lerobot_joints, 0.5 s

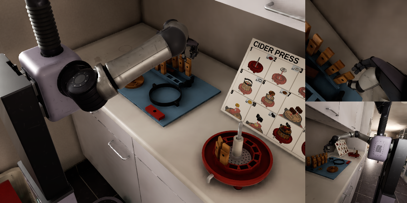R joints 110 19 58 83 -105 -52 74, 613 -10 116, 0 -1 -100, 100 -1 0, 26, tips 12 20 104, 20 59 105, 6 59 105, -8 34 55. Torso joints 840. Base. Camera -236 -894 868, 46 63 -63, 78 -63 -7
{"j1.pos": 110.3, "j2.pos": 19.1, "j3.pos": 57.6, "j4.pos": 82.9, "j5.pos": -104.7, "j6.pos": -52.2, "j7.pos": 73.9, "grip.pos": 32, "thumb_x.pos": 12.5, "thumb_y.pos": 20.5, "thumb_z.pos": 104.2, "index_x.pos": 19.5, "index_y.pos": 59.0, "index_z.pos": 105.4, "middle_x.pos": 5.5, "middle_y.pos": 58.6, "middle_z.pos": 105.3, "ring_x.pos": -8.2, "ring_y.pos": 34.1, "ring_z.pos": 55.0, "t1.pos": 840.3, "forward.pos": 0.0, "left.pos": 0.0, "turn_left.pos": 0.0}

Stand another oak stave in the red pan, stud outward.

{"j1.pos": 106.5, "j2.pos": 18.9, "j3.pos": 57.0, "j4.pos": 82.5, "j5.pos": -109.2, "j6.pos": -50.2, "j7.pos": 77.1, "grip.pos": 15, "thumb_x.pos": 12.6, "thumb_y.pos": 26.8, "thumb_z.pos": 104.3, "index_x.pos": 19.5, "index_y.pos": 50.5, "index_z.pos": 105.5, "middle_x.pos": 5.5, "middle_y.pos": 50.1, "middle_z.pos": 105.3, "ring_x.pos": -8.2, "ring_y.pos": 34.2, "ring_z.pos": 54.7, "t1.pos": 840.7, "forward.pos": 0.1, "left.pos": 0.0, "turn_left.pos": 0.0}
